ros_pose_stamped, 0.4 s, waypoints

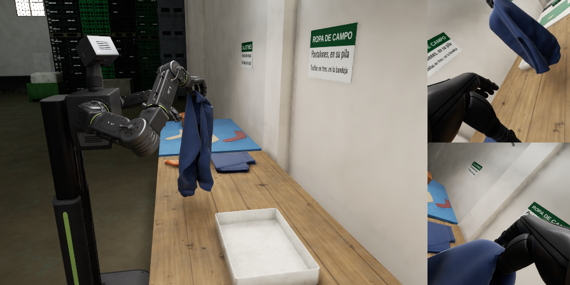R 481 -110 1311, 35 36 -86, 61 61 50, 4, tips 14 26 105, 18 43 106, 2 42 107, -11 40 103, -23 40 91. L 359 277 1121, 24 -25 -94, -67 66 -35, 81, tips 13 10 103, 18 -89 104, 3 -90 105, -11 -90 102, -24 -88 86. Base. Camera 363 -1360 1470, 14 95 -28, 99 -15 -1
right_pose: {position: {x: 0.4813, y: -0.1096, z: 1.3111}, orientation: {x: 0.367, y: 0.893, z: 0.241, w: 0.099}}
right_gripper: {position: 0.0041}
right_thumb: {thumb_x: 0.0138, thumb_y: 0.0258, thumb_z: 0.1046}
right_index: {index_x: 0.0180, index_y: 0.0433, index_z: 0.1059}
right_middle: {middle_x: 0.0021, middle_y: 0.0416, middle_z: 0.1067}
right_ring: {ring_x: -0.0109, ring_y: 0.0395, ring_z: 0.1028}
right_little: {little_x: -0.0233, little_y: 0.0399, little_z: 0.0913}
left_pose: {position: {x: 0.3592, y: 0.2768, z: 1.1212}, orientation: {x: -0.380, y: 0.908, z: -0.163, w: 0.064}}
left_gripper: {position: 0.0806}
left_thumb: {thumb_x: 0.0127, thumb_y: 0.0103, thumb_z: 0.1033}
left_index: {index_x: 0.0177, index_y: -0.0891, index_z: 0.1042}
left_middle: {middle_x: 0.0033, middle_y: -0.0896, middle_z: 0.1052}
left_ring: {ring_x: -0.0105, ring_y: -0.0901, ring_z: 0.1021}
left_little: {little_x: -0.0237, little_y: -0.0879, little_z: 0.0857}
base: {forward: 0.0000, left: 0.0000, turn_left: 0.000}

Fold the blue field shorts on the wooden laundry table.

right_pose: {position: {x: 0.4666, y: -0.1805, z: 1.3097}, orientation: {x: 0.368, y: 0.894, z: 0.238, w: 0.097}}
right_gripper: {position: 0.0000}
right_thumb: {thumb_x: 0.0170, thumb_y: 0.0590, thumb_z: 0.0883}
right_index: {index_x: 0.0152, index_y: 0.0220, index_z: 0.0948}
right_middle: {middle_x: 0.0045, middle_y: 0.0295, middle_z: 0.0997}
right_ring: {ring_x: -0.0105, ring_y: 0.0391, ring_z: 0.1020}
right_little: {little_x: -0.0227, little_y: 0.0404, little_z: 0.0922}
left_pose: {position: {x: 0.3591, y: 0.2770, z: 1.1212}, orientation: {x: -0.384, y: 0.907, z: -0.159, w: 0.065}}
base: {forward: -0.0005, left: 0.0002, turn_left: -0.001}
